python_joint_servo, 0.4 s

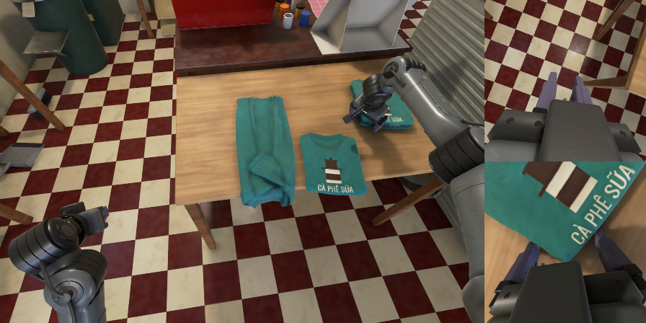R joints 65 53 -57 38 -68 -38 136, 563 -691 802, 11 -41 -91, -97 -26 0, 94. L joints 14 7 -13 118 28 -96 -20, 556 224 882, 57 -2 -82, -10 -99 -5, 28. Torso joints 327. Base. Head -25 58. Camera 223 -29 1446, 48 -22 -85, -42 -91 0
right.servo_j([1.139, 0.928, -1.000, 0.663, -1.180, -0.665, 2.377])
right.gripper.move(0.094)
left.servo_j([0.241, 0.124, -0.228, 2.051, 0.492, -1.670, -0.344])
left.gripper.move(0.028)
torso.move(0.327)
base.move(0.000, 0.000, 0.000)
head.move(-0.436, 1.011)

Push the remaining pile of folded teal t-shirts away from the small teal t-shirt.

right.servo_j([1.182, 0.888, -1.013, 0.490, -1.103, -0.630, 2.228])
left.servo_j([0.241, 0.126, -0.230, 2.054, 0.492, -1.672, -0.342])
